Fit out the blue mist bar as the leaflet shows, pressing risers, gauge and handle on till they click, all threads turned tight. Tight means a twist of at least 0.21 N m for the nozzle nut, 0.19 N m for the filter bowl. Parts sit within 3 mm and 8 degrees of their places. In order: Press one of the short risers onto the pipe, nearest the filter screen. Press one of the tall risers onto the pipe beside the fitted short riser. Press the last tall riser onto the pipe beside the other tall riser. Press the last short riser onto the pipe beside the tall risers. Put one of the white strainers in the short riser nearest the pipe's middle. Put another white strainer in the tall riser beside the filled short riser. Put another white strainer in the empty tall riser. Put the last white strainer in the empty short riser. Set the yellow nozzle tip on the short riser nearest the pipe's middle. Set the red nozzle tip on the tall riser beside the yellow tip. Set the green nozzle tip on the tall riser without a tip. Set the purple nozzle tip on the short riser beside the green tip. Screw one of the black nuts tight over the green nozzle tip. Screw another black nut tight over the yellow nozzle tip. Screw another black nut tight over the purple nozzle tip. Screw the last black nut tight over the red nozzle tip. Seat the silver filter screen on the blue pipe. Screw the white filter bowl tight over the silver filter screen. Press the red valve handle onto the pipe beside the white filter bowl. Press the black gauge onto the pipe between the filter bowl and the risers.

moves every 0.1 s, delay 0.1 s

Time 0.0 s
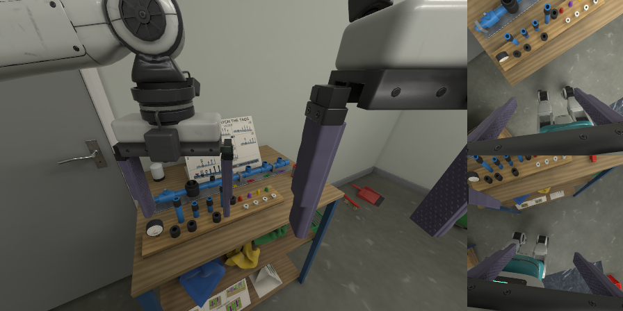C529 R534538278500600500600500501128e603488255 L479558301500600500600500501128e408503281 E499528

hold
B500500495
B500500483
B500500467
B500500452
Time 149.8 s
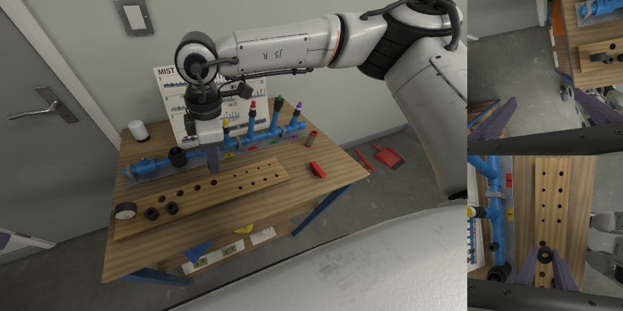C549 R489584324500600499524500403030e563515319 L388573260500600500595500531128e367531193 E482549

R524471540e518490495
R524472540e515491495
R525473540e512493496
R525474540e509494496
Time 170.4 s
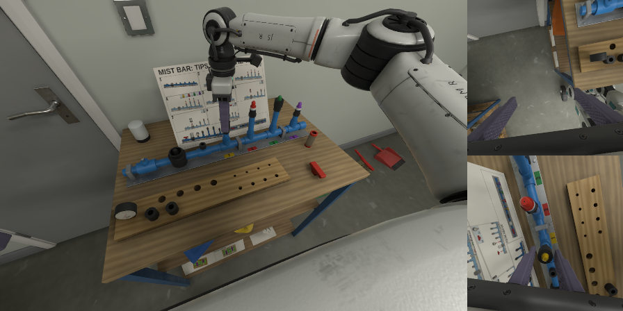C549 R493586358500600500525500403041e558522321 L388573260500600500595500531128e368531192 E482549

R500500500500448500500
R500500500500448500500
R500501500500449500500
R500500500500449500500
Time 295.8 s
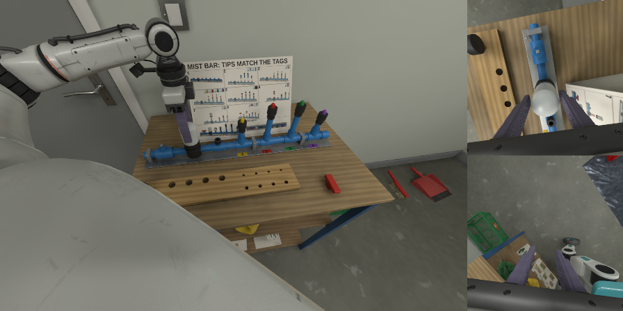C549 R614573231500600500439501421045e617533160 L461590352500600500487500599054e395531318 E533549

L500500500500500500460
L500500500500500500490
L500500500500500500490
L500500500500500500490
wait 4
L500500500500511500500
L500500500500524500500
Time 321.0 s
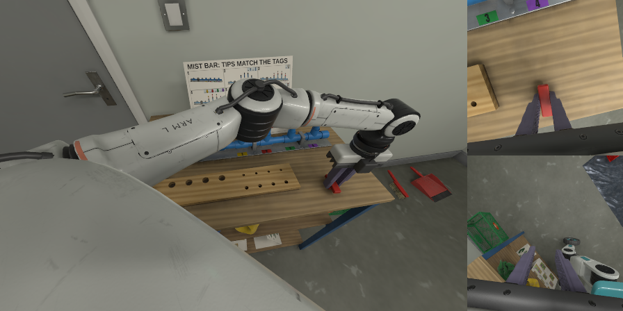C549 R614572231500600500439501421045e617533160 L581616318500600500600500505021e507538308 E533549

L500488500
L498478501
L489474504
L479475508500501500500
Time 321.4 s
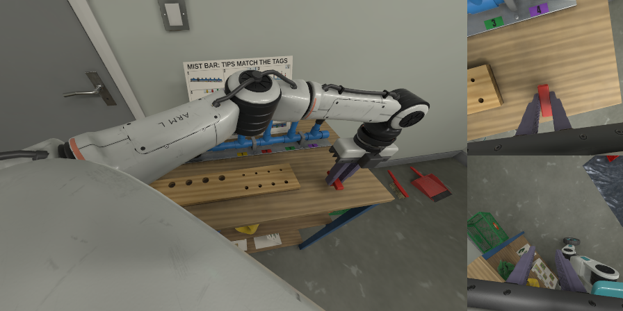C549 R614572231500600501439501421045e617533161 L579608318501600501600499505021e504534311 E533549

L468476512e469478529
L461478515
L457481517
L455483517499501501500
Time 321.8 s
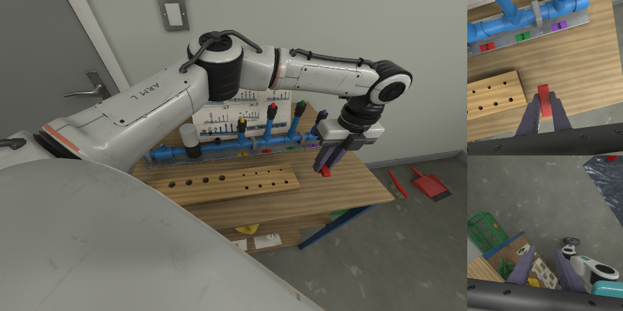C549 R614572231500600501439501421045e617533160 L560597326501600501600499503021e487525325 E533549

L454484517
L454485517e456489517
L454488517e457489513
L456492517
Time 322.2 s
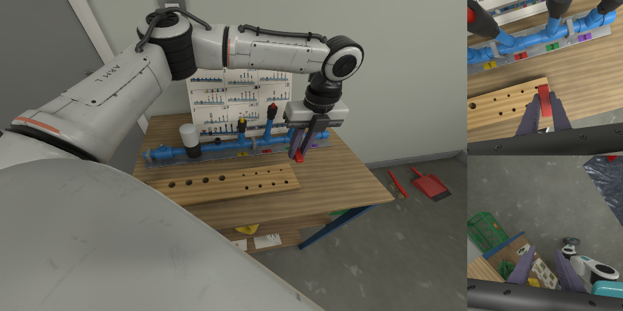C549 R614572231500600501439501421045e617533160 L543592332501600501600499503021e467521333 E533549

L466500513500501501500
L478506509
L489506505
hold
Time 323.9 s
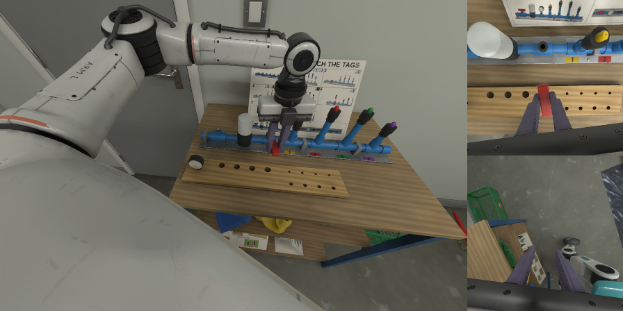C549 R614572231501600500439501421045e618533161 L532593337501600501600499502021e456521335 E533549

hold
hold
hold
hold
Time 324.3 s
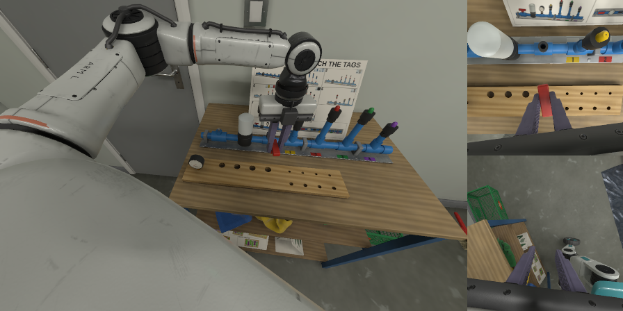C549 R614572231500600500439501421045e617533161 L532593337501600501600499502021e456521335 E533549

hold
E496499
E476497
E448493
E425491
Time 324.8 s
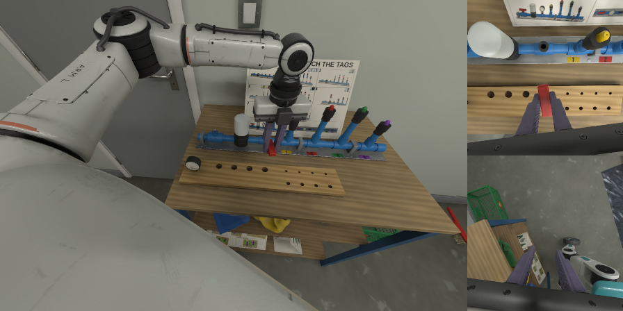C548 R613573241500600500447501415045e623533171 L522593339501600501599499511021e447522331 E528548

E422490
E442493
hold
hold
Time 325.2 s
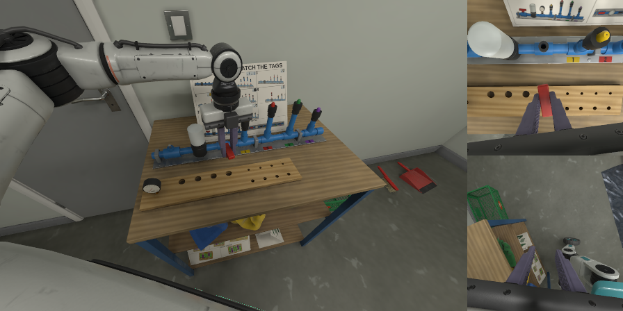C546 R606573272500600501472501404045e635534208 L491594341500600501592499538021e421522312 E512546

hold
hold
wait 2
L493494496500507500500
L483488493500516500500
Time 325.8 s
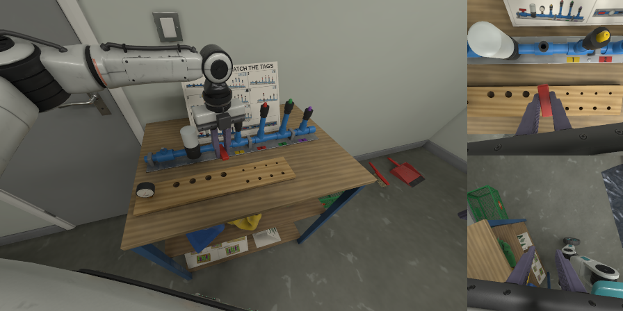C546 R606573273500600501473501404045e635534209 L489593340500600501594500535021e419522310 E511546

L470489489500525500500
L459494487499532500500
L452497490499536501500
L450499495499537501500e460504479
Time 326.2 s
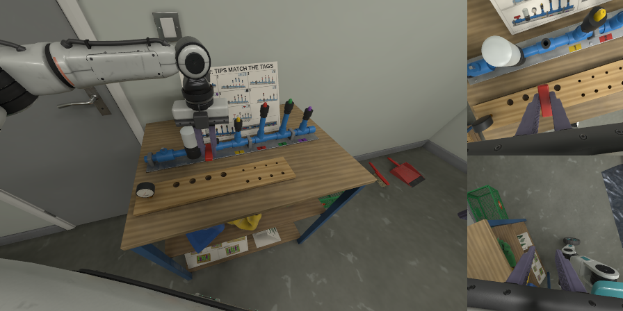C546 R606573273500600501473501404045e635534209 L472589335501600501599499489021e403523304 E511546

L450502503499537501500e465505479
L452503511500537501500e470508480
L454504519500537501500e478508484
L457504525500538501500e486505489
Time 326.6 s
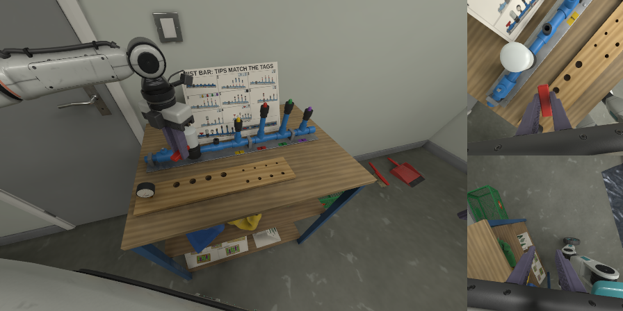C546 R606573273500600501473501404045e635534209 L450591340501600500578499437021e389526295 E511546

L461506530500538501500
L466509533501536501500
L475513527501529501500
L485514519501521500500
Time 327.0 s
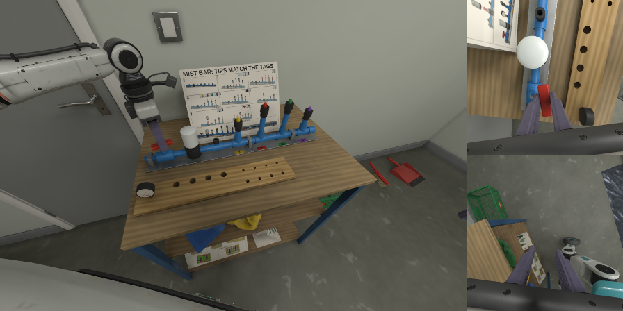C546 R606573273500600501473501404045e635534209 L436594351501600499540499408021e388529295 E511546

L494508510502512500500
L499502503
hold
hold
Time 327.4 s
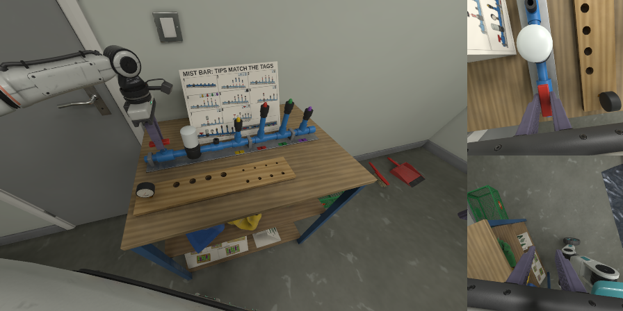C546 R606573273500600501473501404045e635534209 L434597355500600501526500403021e388530295 E511546

hold
hold
L501500500
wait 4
L501502501
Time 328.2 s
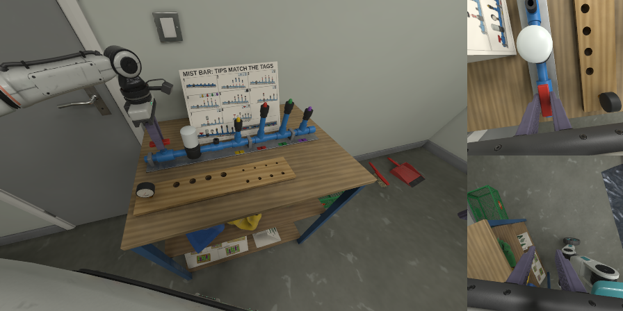C546 R606573273500600501473501404045e635534209 L434597355500600501526500403021e388530295 E511546

L501504501
L500505500
L500505500
L500505500
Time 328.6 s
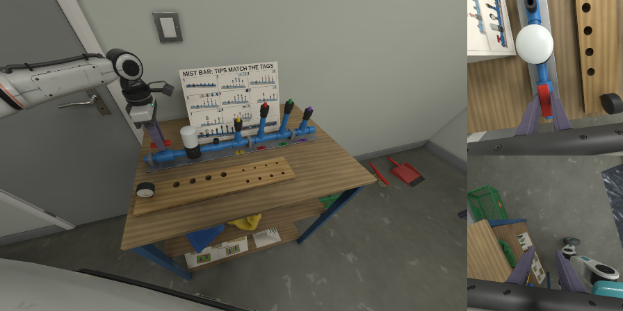C546 R606573273500600501473501404045e635534209 L434599355500600500526500403021e388531295 E511546

L500505500
L500506500
L500506500
L500505500
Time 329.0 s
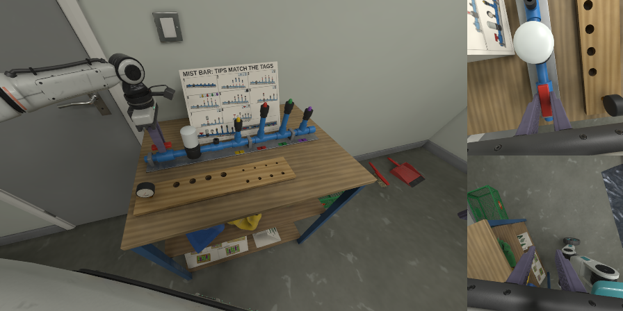C546 R606573273500600501473501404045e635534209 L434601355500600501526500403021e388532295 E511546

L500507500
L500510500
L500512500
L500514500
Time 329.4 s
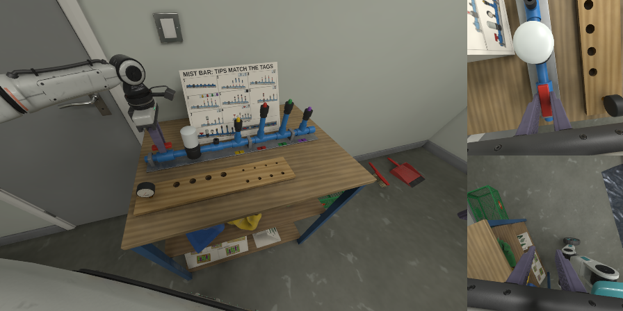C546 R606574273500600501473501404045e635534210 L434601356500600501526501403021e388532296 E511546

L500501501
hold
hold
hold
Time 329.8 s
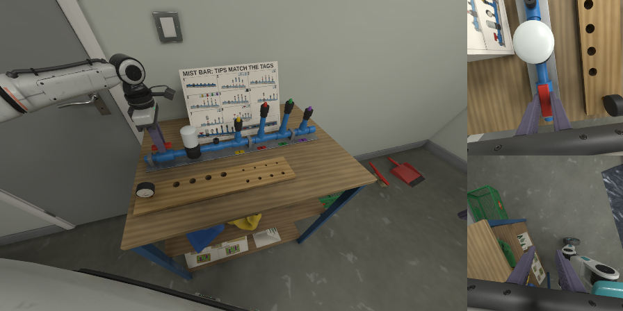C546 R606573273500600501473501404045e635534209 L434601355500600500526500403021e388532296 E511546

hold
hold
L501499501
L501497501
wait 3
L501498501500500500524
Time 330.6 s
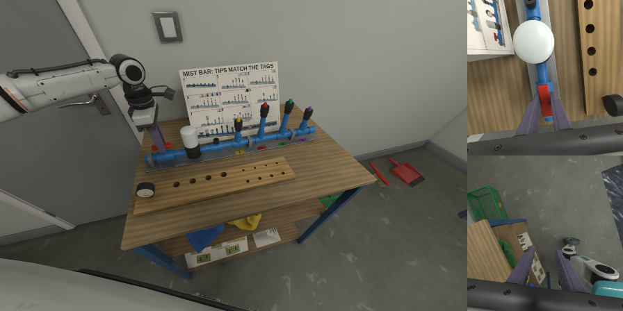C546 R606573273500600501473501404045e635534209 L434601355500600500526500403021e388532295 E511546

L501499501
hold
hold
hold
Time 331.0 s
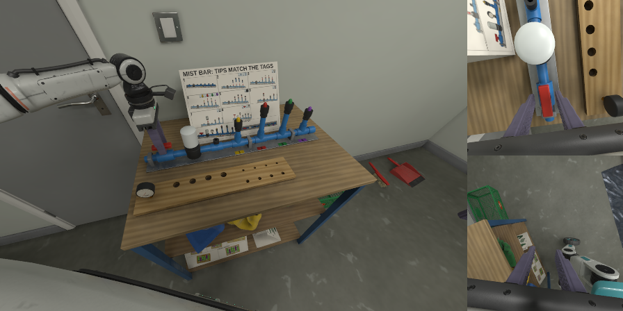C546 R606573273500600501473501404045e635534209 L434601355500600500526500403045e388532296 E511546

L499501499
hold
L500499500
L500491500
L500482498
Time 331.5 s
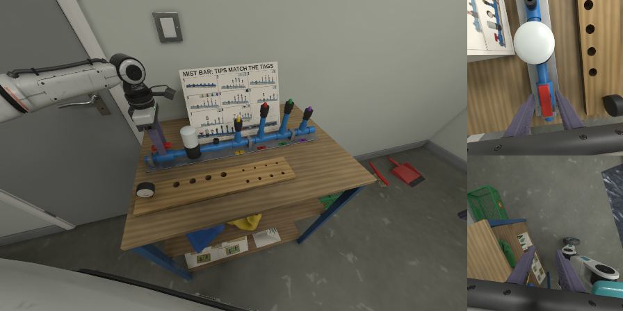C546 R606573273500600501473501404045e635534209 L434599355500600500526500403045e388532296 E511546

L499480492
L499481484
L499485469
L499489456
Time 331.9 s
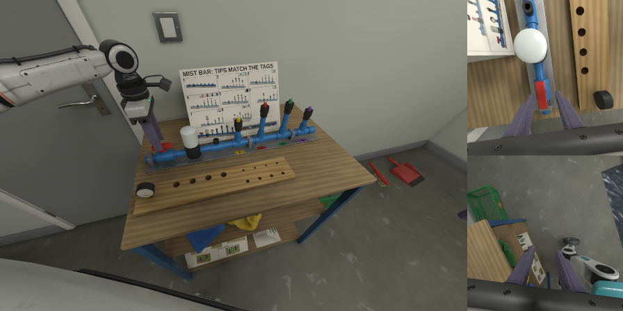C546 R606573273500600500473500404045e635534209 L434591347500600500526500403045e384530291 E511546

L499493450e477500474
L498497448e478500472
L498501448
L499504451
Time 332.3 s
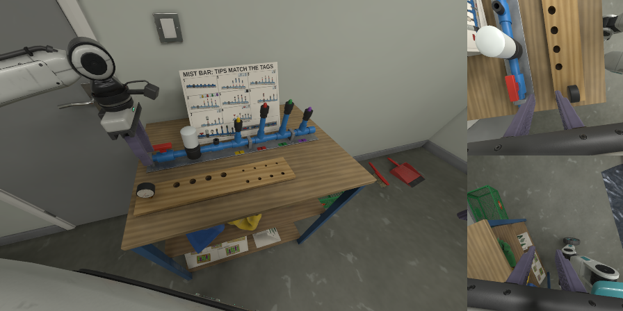C546 R606573273500600500473500404045e635534209 L433589325500600501526501403045e374530279 E511546

L500509463
L500513477
L500510489
hold
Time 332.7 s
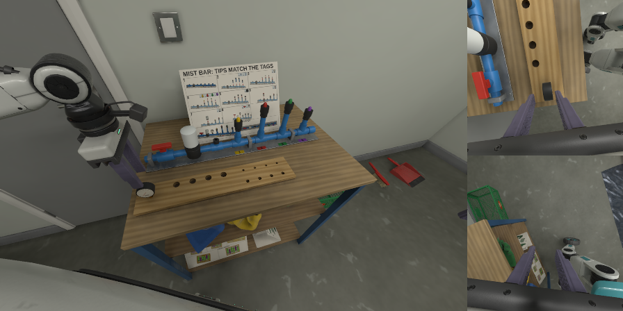C546 R606573273500600501473501404045e635534209 L433593314500600501526501403045e370533273 E511546

hold
hold
hold
hold
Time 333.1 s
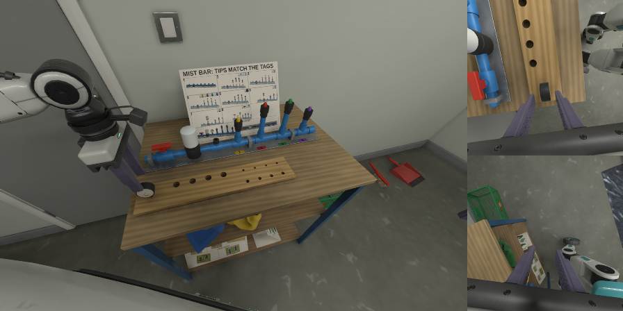C546 R606573273500600501473501404045e635534209 L433594313500600500526500403045e370533273 E511546

L499501499
hold
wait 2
L500508501
L500516501
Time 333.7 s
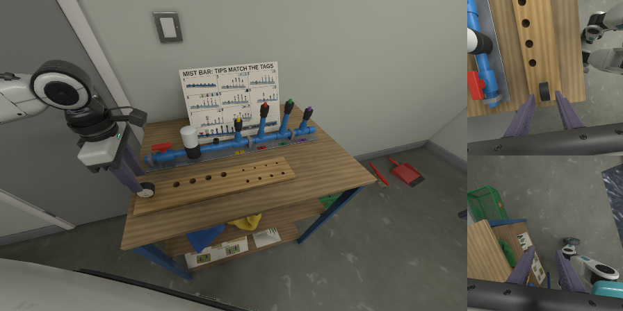C546 R606573273500600501473501404045e635534209 L433594313500600500526500403045e370533272 E511546

L500521500
L500522500
L500520500
L500517500
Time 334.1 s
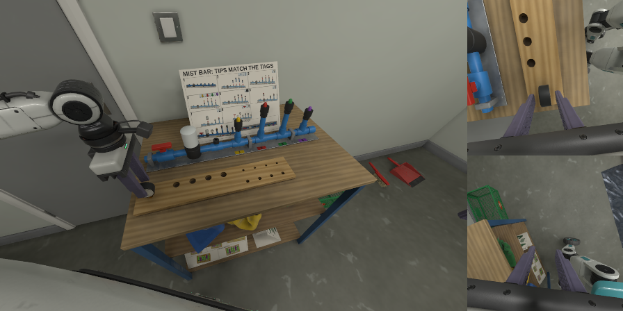C546 R606573273500600501473501404045e635534209 L433604313500600500526500403045e370535272 E511546

L500510500
hold
hold
L500500500500500500460
L500500500500500500460
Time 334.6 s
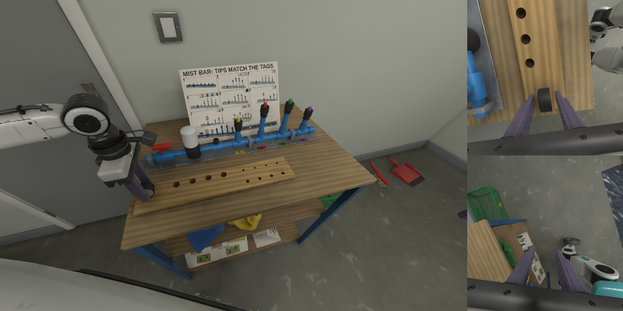C546 R606573273500600501473501404045e635534209 L433607313500600500526500403045e370536272 E511546

L500500500500500500460
L500500500500500500463
hold
hold
L500498500
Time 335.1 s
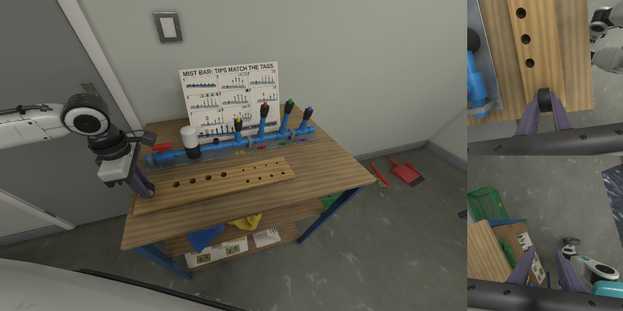C546 R606573273500600501473501404045e635534209 L433607313500600500526500403023e370536272 E511546

L500491500
L502483501
L510480506
L520481513e513490523
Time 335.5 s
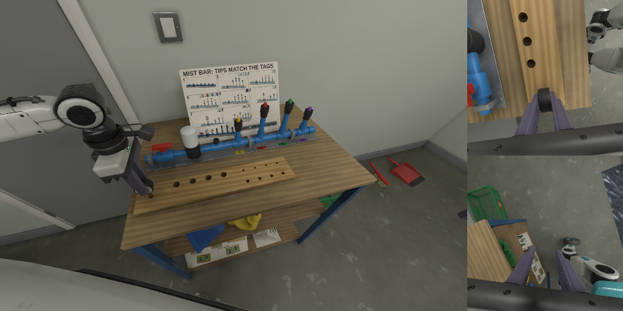C546 R606573273500600501473501404045e635534209 L436600315500600500526500403023e371535274 E511546

L530483520e523486534
L536485524
L538488528
L537490531
